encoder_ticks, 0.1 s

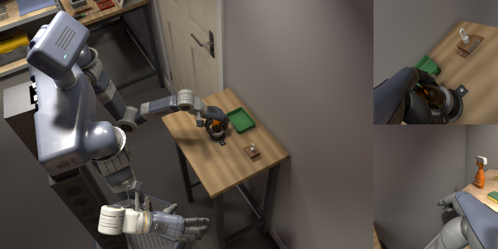R joints 84 13 21 135 71 -115 16, 244 -413 251, 66 33 -68, 56 -81 15, 96, tips 15 -12 123, 21 106 124, 4 106 125, -13 107 122, -28 104 102. L joints -27 23 -3 91 -13 -80 22, 509 1 49, -1 0 -100, -99 12 1, 50, tips 16 -16 124, 21 -81 125, 4 -80 125, -13 -73 122, -28 -76 110. Torso joints 629. Base. Camera 171 -856 1197, 15 63 -76, 93 -35 -10
3004,2193,2285,3583,2859,735,2231,96,15,-12,123,21,106,124,4,106,125,-13,107,122,-28,104,102,1736,2312,2019,3084,1904,1136,2296,50,16,-16,124,21,-81,125,4,-80,125,-13,-73,122,-28,-76,110,629,0,0,2048

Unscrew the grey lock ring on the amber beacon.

3004,2191,2285,3583,2858,736,2229,96,15,-12,123,21,106,124,4,106,125,-13,107,122,-28,104,102,1630,2374,2048,2997,1700,1018,2636,35,18,-43,118,21,-62,122,5,-70,123,-13,-73,122,-28,-75,110,630,0,0,2048
